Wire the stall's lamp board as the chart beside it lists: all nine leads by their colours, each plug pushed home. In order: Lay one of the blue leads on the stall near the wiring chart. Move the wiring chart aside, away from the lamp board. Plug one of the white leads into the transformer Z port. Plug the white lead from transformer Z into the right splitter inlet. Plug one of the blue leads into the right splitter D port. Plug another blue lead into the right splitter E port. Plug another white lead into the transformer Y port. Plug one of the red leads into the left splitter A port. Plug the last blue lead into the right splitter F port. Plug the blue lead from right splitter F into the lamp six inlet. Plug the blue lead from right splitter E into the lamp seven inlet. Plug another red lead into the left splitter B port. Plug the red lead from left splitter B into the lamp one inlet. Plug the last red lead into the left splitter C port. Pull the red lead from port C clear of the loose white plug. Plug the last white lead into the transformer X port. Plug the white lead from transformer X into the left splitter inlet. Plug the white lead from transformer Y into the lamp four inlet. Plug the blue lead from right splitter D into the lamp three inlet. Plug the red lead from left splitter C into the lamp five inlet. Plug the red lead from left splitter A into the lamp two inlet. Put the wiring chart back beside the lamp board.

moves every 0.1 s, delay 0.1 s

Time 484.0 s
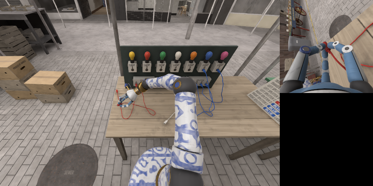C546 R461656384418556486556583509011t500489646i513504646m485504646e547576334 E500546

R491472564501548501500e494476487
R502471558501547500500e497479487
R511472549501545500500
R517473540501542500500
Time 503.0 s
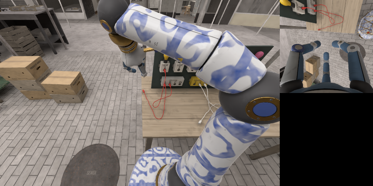C546 R501567353524587544457550425036t500474646i522513646m478512647e551535283 E500546

B500557499
B500556500
B500556500
B500556500
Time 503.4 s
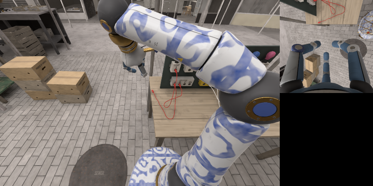C546 R501567353525587544457550425036t500474646i522513646m478512647e551535283 E500546

B500556500
B500554500
B500553499
B500551499
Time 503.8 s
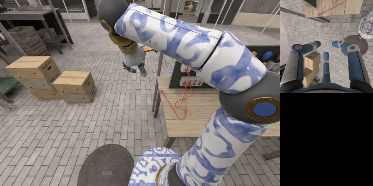C546 R501567353525587544457550425036t500474646i522513646m478512647e549535283 E500546

B500549500
B500547500
B500546500
B500543500
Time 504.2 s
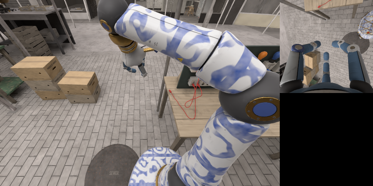C546 R501567353525587544457550425036t500474646i522513646m478512647e549535283 E500546

B501540500
B501537500
B500534500
B500531500
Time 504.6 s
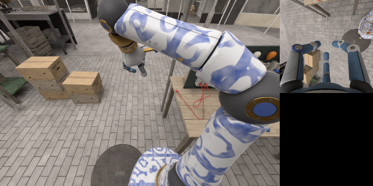C546 R501567353525587544457550425036t500474646i522513646m478512647e550535282 E500546

B500527500
B500524500
B500521500
B500517499
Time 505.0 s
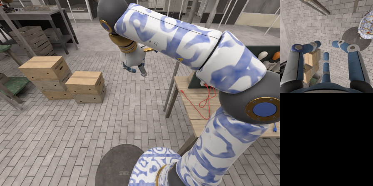C546 R501567353525587544457550425036t500474646i522513646m478512647e550535283 E500546

B500513500
B500509500
B500505500
hold
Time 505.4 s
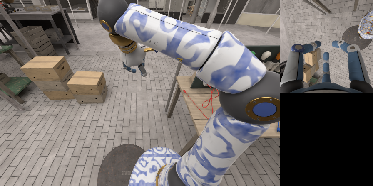C546 R501567353525587544457550425036t500474646i522513646m478512647e551535283 E500546

B501500500
B503500500
B506501500
B508501500
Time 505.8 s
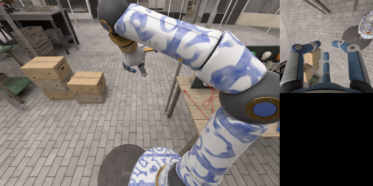C546 R501567353525587544457550425036t500474646i522513646m478512647e551535283 E500546

B510500500
B512500500
B514501500
B516501500
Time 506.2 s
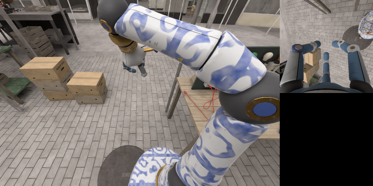C546 R501567353524587544457550425036t500474646i522513646m478512647e551535283 E500546

B518501500
B521502500
B523502500
B524502500
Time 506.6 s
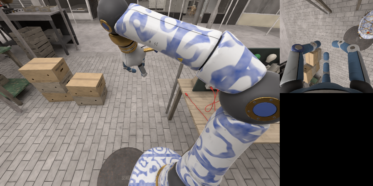C546 R501567353525587544457550425036t500474646i522513646m478512647e551535283 E500546

B526502500
B528502500
B530502500
B531502500
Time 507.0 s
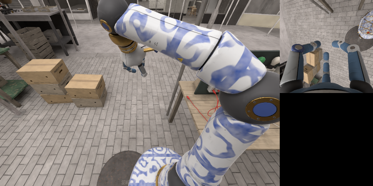C546 R501567353525587544457550425036t500474646i522513646m478512647e551535283 E500546

B533502500
B535502500
B537503499
B538503499
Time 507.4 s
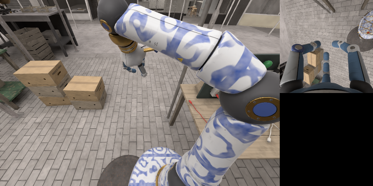C546 R501567353525587544457550425036t500474646i522513646m478512647e551535285 E500546

B540503500
B541503500
B543503500
B544503500
